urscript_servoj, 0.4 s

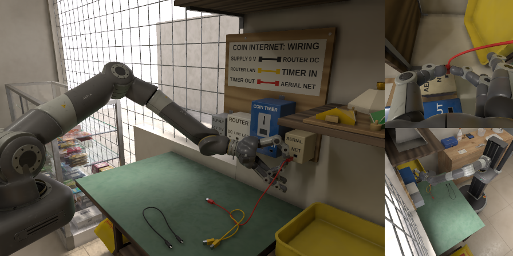R joints -11 64 -47 91 -106 39 -30, 703 -476 1032, 30 -95 -13, 0 13 -99, 6, tips 0 -17 158, 30 94 176, 0 12 160, -30 94 176. Torso joints 763. Camera -170 -693 1384, 79 55 -27, 58 -82 0
servoj([-0.1885, 1.1157, -0.8151, 1.5801, -1.8446, 0.6877, -0.5153])
rq_move(245)
set_thumb([0.000, -0.017, 0.158])
set_index([0.030, 0.094, 0.176])
set_middle([0.000, 0.012, 0.160])
set_ring([-0.030, 0.094, 0.176])
set_torso([0.763])

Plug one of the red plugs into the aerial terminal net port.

servoj([-0.1638, 1.1309, -0.8021, 1.5189, -1.7998, 0.6866, -0.5743])
rq_move(255)
set_thumb([0.000, -0.007, 0.152])
set_index([0.030, 0.095, 0.176])
set_middle([0.000, -0.001, 0.153])
set_ring([-0.030, 0.095, 0.176])
